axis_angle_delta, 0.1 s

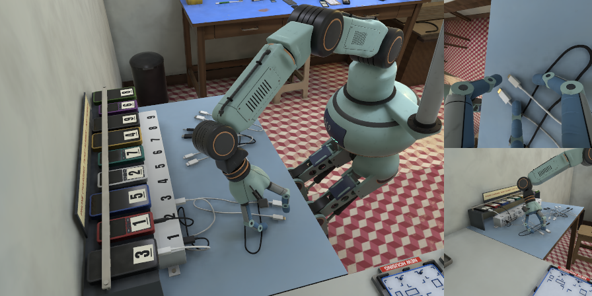R 425 374 21, -49 20 -85, 79 -31 -53, 58, tips 0 -39 146, 33 16 144, -31 15 145. Base. Camera 659 833 672, -18 -73 -66, -97 24 0

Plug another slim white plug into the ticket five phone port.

position: 0.0 0.0 0.0; rotation: -0.40 -0.92 0.00 3.4; gripper: 7.2; thumb: 0.0 0.2 0.1; index: 0.9 0.8 0.1; middle: -0.9 0.9 0.1
base: 0.0 0.0 0.0
